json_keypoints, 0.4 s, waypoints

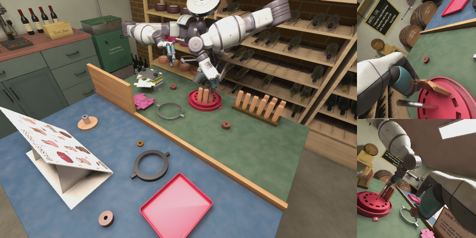R 654 107 194, 38 60 -71, 39 59 71, 24, tips 21 27 153, 22 89 154, 8 54 93. L 669 413 125, -21 19 -96, -37 -93 -10, 0, tips 21 -45 152, 24 -69 155, 9 -56 79. Base. Camera 1450 779 660, -58 -45 -67, -62 79 1
{"right": {"points": [607.9, 35.7, 278.8, 645.6, 94.3, 178.6, 662.6, 120.2, 209.8], "thumb": [21.2, 27.1, 153.5], "index": [22.1, 88.5, 154.3], "middle": [8.4, 54.3, 93.0]}, "left": {"points": [694.8, 390.9, 240.3, 665.4, 403.9, 124.3, 672.7, 422.4, 126.2], "thumb": [20.6, -45.1, 152.5], "index": [24.5, -69.2, 154.7], "middle": [9.0, -55.9, 78.6]}, "base": [0.0, 0.0, 0.000]}

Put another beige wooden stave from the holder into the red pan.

{"right": {"points": [608.4, 36.4, 279.1, 646.1, 95.1, 179.1, 663.0, 120.7, 209.9], "thumb": [21.5, 26.9, 153.2], "index": [22.1, 88.8, 154.5], "middle": [8.4, 54.3, 93.3]}, "left": {"points": [694.9, 391.0, 230.3, 665.4, 403.9, 114.3, 672.7, 422.4, 116.2], "thumb": [26.1, -78.1, 138.0], "index": [31.0, -36.0, 138.2]}, "base": [-0.1, -0.3, 0.000]}
